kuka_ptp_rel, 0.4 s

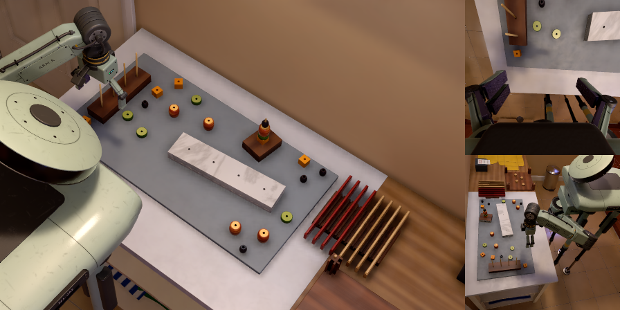R joints -105 110 56 119 -125 -107 -28, 486 211 230, 0 0 -100, 5 -100 0, 117. Torso joints 592. Base. Camera -278 -679 1649, 48 30 -82, 60 -80 6

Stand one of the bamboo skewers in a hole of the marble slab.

PTP_REL {A1 3.15, A2 -0.33, A3 8.65, A4 -7.49, A5 6.93, A6 2.76, A7 -2.02}
GRIP(61.6)
